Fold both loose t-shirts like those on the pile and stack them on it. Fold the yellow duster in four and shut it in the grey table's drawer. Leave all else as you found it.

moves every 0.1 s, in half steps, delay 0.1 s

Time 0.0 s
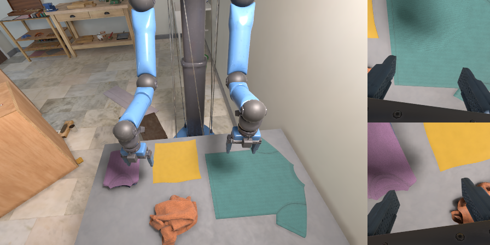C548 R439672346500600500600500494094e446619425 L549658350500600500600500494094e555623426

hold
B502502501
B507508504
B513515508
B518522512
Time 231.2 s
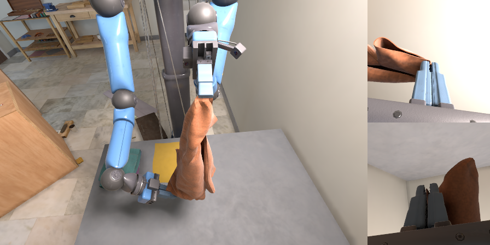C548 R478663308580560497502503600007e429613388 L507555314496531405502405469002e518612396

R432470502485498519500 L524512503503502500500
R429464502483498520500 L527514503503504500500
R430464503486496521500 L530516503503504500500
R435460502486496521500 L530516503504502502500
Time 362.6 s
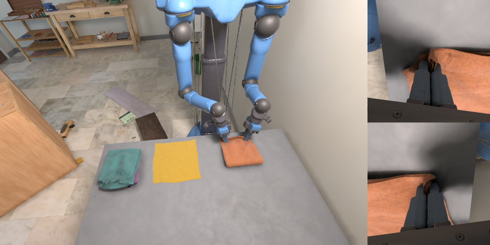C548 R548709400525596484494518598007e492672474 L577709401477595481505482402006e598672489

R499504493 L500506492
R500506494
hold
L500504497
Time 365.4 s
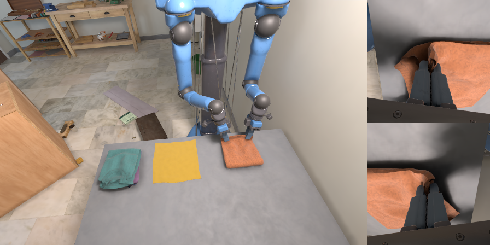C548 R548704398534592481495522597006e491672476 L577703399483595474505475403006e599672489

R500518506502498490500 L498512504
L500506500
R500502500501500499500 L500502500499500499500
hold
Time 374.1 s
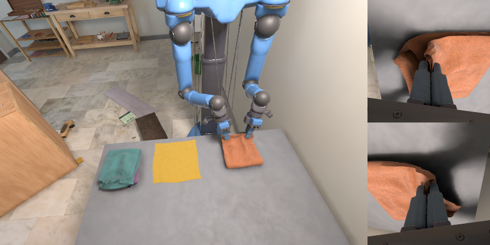C548 R548696395530591473495530595006e492672474 L576696396482593469506469405006e599672488

R499466490490498495500 L499478490482500498500
R499462487490498495500 L501478489480498496500
R499462487489498494500 L501478489480498496500
R499470490490498495500 L500482492485498498500
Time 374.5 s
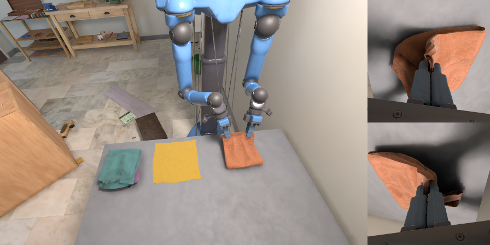C548 R548688392534588467495537593006e492672474 L576691394484589456505456410006e600672492

R500480494495498497500 L500486494489500499500
R502488496 L500492497493500498500
R500496497499500499500
hold
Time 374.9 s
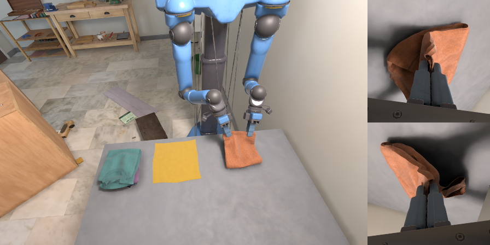C548 R548684391536586464494540591006e492672473 L576689393486585450505450414006e600672494

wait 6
L500500500500500500534
hold
hold
hold
hold
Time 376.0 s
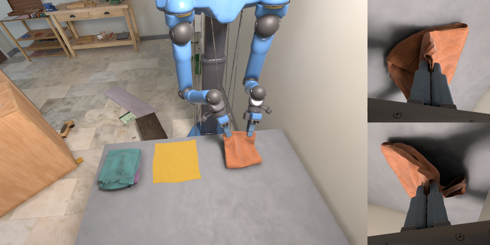C548 R548685391537586464495541591006e492672473 L576689393486585450505450414025e600672494

hold
hold
hold
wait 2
L501492510497500500534
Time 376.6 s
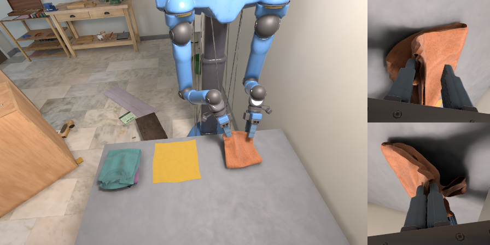C548 R548685391537586464495541591006e492672473 L576689393486585450505450414040e600672494

L502484520494500500500
L504482529492498497500
L504482534488498495500
L501488537486498496500
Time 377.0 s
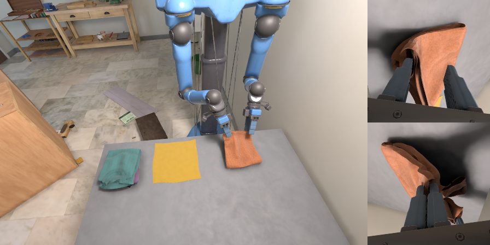C548 R548685391537586464495541591006e492672473 L576685399488582444505444417063e603670502

L501496537486498496500
L498510534488498495500
L498520531488498495500
L499522525489498497500
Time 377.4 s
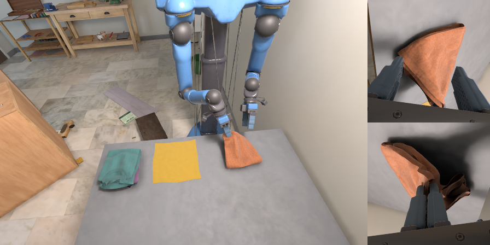C548 R548685391537586464495541591006e492672473 L576687406492577436504436423074e611666514

L499518520490498498500
L498510510
L500504503
hold
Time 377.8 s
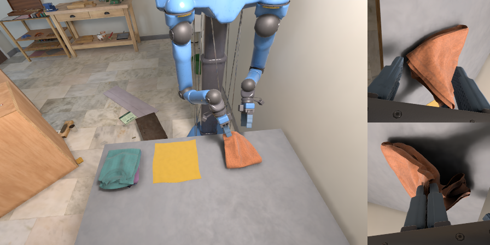C548 R548685391537586464495541591006e492672473 L576690409493574433504433426074e616663518

hold
hold
R506498500 B499498500
R510498499 B499496500
R514500498 B498493500
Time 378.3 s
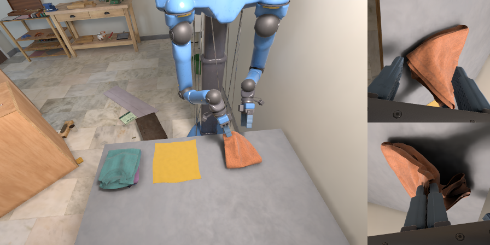C548 R549685391536586464495541591006e491672473 L576690409493574433504433426074e615663518

R517500495 B497491500
R522498494 B496489500
R524498494 B496487500
R527500494 B496486500
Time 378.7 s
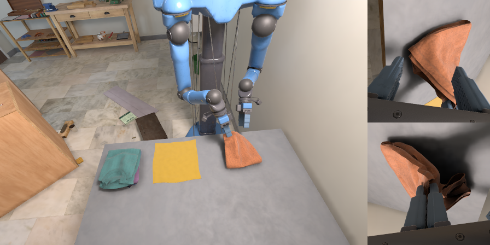C548 R549685391536586464495541591006e489672471 L570690410493574433504433426074e610663519

R527498494 B497486500
R527498494 B497487500
R524500494 B496488500
R522500494 B497490500
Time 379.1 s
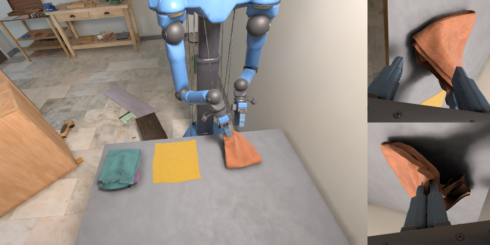C548 R548685391536586464495541591006e485672470 L565690411493574433504433426074e604663520

R517498498 B498492500
R511498498 B498495500
R506500497 B499497500
hold
